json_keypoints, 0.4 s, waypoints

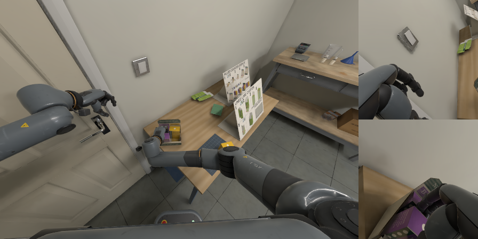R 564 83 88, 29 -24 -93, 95 -2 30, 41, tips 17 15 124, 26 72 125, 6 73 124, -15 75 121. L 532 292 373, 24 -7 -97, -94 24 -25, 24, tips 17 -19 124, 26 -74 125, 6 -44 75, -13 -41 67. Base. Camera 129 -3 739, 66 -3 -75, -4 -100 0
{"right": {"points": [529.2, 112.4, 199.6, 534.4, 83.9, 79.2, 592.8, 82.4, 97.6], "thumb": [17.0, 14.8, 123.9], "index": [25.8, 72.0, 125.4], "middle": [5.6, 73.2, 124.4], "ring": [-15.1, 75.2, 120.8]}, "left": {"points": [503.3, 299.9, 489.2, 511.3, 296.9, 367.5, 552.5, 286.6, 378.4], "thumb": [16.5, -18.5, 124.1], "index": [26.0, -73.9, 125.2], "middle": [5.6, -43.7, 74.7], "ring": [-13.1, -40.5, 66.6]}, "base": [0.0, 0.0, 0.000]}

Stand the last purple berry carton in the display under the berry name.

{"right": {"points": [527.6, 112.7, 208.4, 528.8, 84.3, 86.8, 594.4, 82.7, 107.3], "thumb": [17.0, 14.5, 123.9], "index": [26.9, 79.0, 124.5], "middle": [5.6, 77.8, 124.5], "ring": [-15.3, 77.9, 120.8]}, "left": {"points": [503.1, 299.9, 489.3, 511.3, 296.9, 367.7, 552.2, 286.6, 378.5], "thumb": [16.6, -18.4, 124.1], "index": [25.5, -74.1, 125.2], "middle": [5.6, -43.9, 74.5], "ring": [-13.2, -40.5, 66.7]}}
